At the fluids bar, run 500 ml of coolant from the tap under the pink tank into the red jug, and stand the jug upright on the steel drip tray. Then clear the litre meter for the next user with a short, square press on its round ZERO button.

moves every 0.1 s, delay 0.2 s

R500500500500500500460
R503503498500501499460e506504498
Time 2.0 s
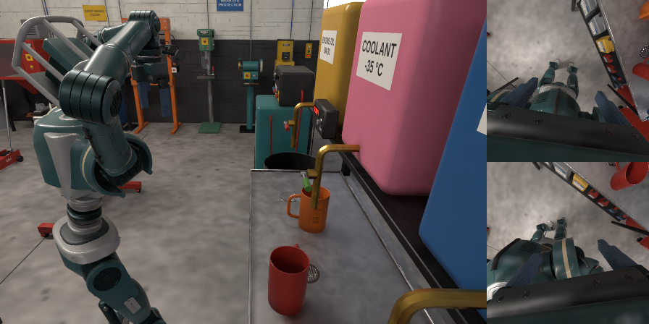C526 R441557446501600500568499426110e434531377 L426556507500600499568500427110e363521542

R507508495500502498460e510508494
R515516491501505497460
R524525486502508494460
R529531482502509493462
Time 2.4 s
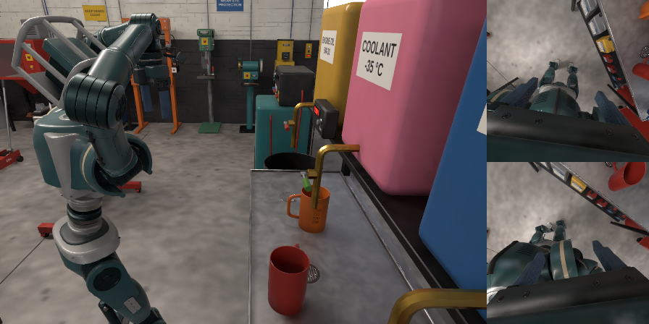C526 R444559445503600500566498425087e437533376 L426556507500600499568500427110e363521542

R532534480502510492500e514534478
R533535479502511491500e505534478
R532534480502511491500e491528479
R532534479502511491500e481524480
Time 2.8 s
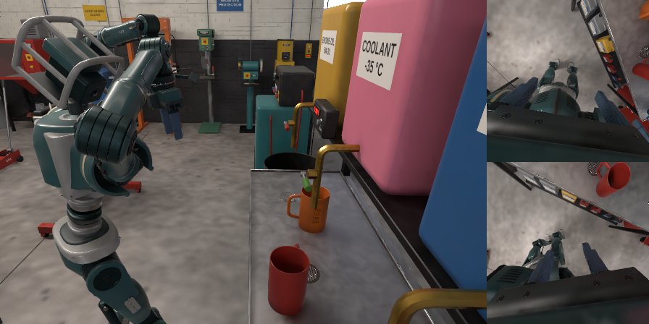C526 R457573437514599502554494416051e443546367 L426556507500600499568500427110e363521542

R532533478502511491500e475520483
R533534478502511491500e474519485
R534534478501511491500e479518488
R533534477501511491500e486523489
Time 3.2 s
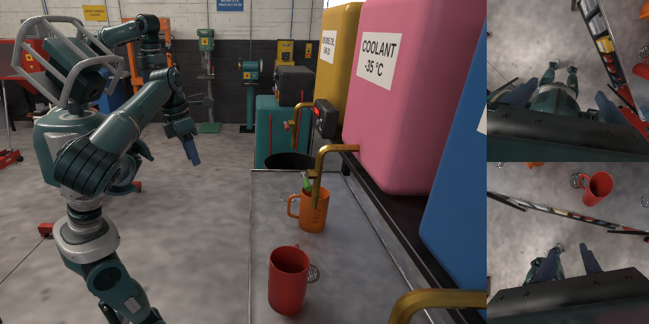C526 R471588427527596502538492408044e437557359 L426556507500600499568500427110e363520543

R533534477502512491500e485521490
R533533477502512491500
R533534477502512491500
R532534477502511491500
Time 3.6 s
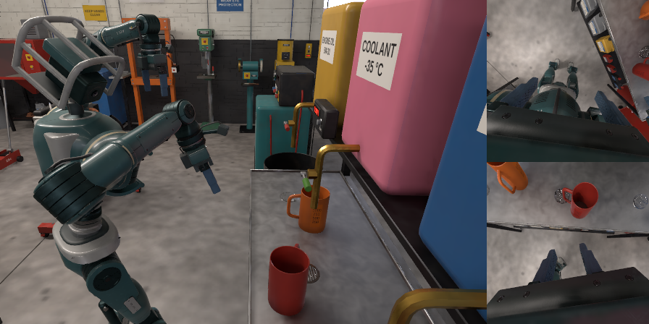C526 R485603418539592500521491403044e429566354 L426556507500600499568500427110e363521542

R533534476501511491500
R533533476501511491500
R533534476502512490500
R533534475502512491500e510509499
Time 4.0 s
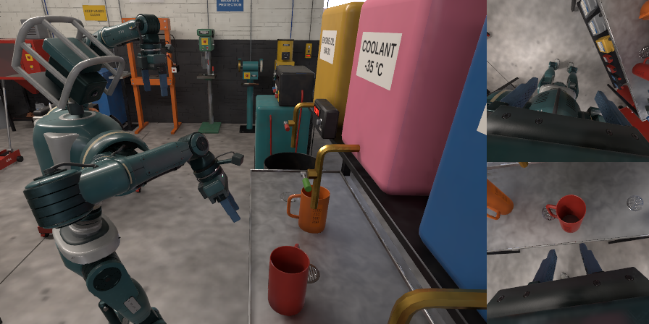C526 R500618408550587495504492400044e425568353 L426556507500600499568500427110e363521542

R533534475502512491500e514506500
R532533476502511491500
R529531477501510492500
R524524481501509493500
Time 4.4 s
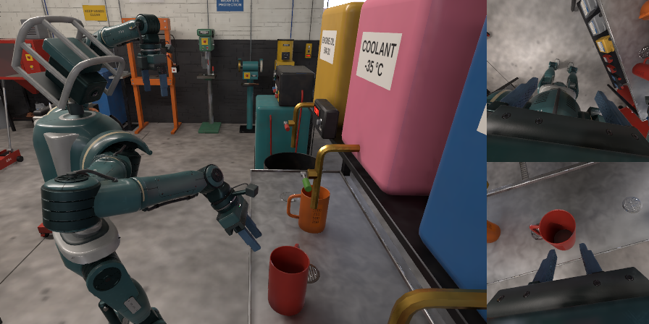C526 R514633398559580489486497401044e429571353 L426556507500600499568500427110e363521542

R516516486501506495500
R509509491500504497500
hold
hold
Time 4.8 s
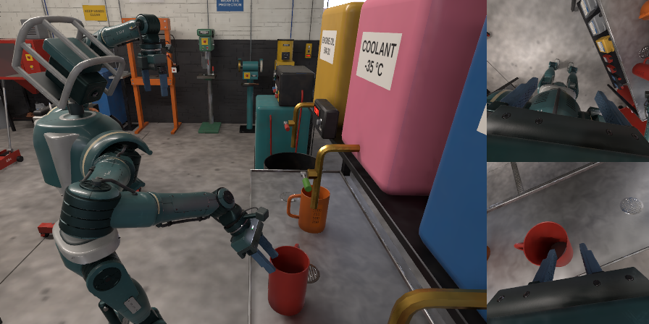C526 R523643392565575484476500403044e436574353 L426556507500600499568500427110e363521542

R500500499500500500500
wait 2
R503503499
R507507499
R511512499
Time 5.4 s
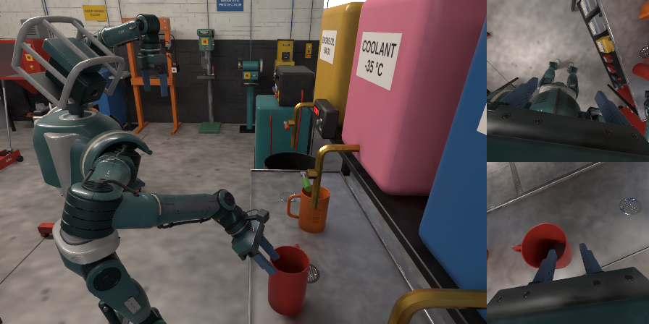C526 R523643391565574483475500403044e437574353 L426556507500600499568500427110e363521542

R515517499
R518520498
R518519498e518511505
R516517498
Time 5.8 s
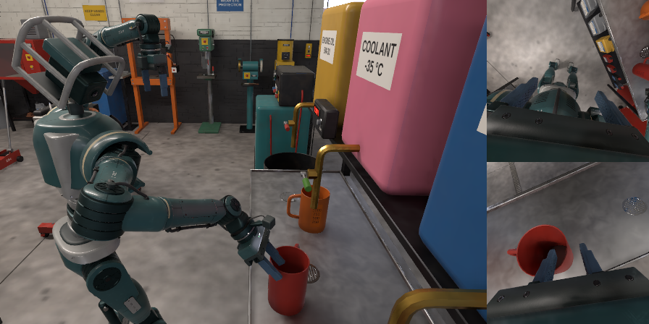C526 R528648390565574483475500403044e442576354 L426556507500600499568500427110e363521542

R512513498
R507508498
R504504499
hold
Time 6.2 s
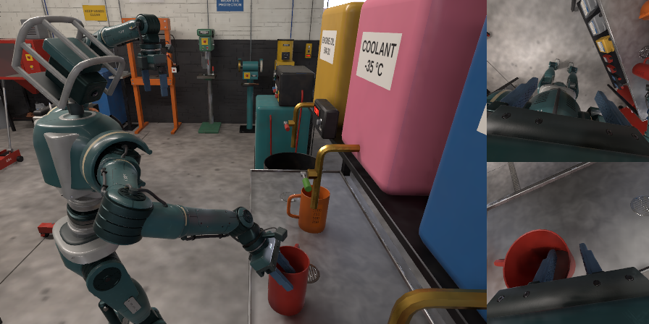C526 R535656389565574483475500403044e449580356 L426556507500600500568500427110e363521542

hold
R500500500500500500460
R500500500500500500460
R500500500500500500460
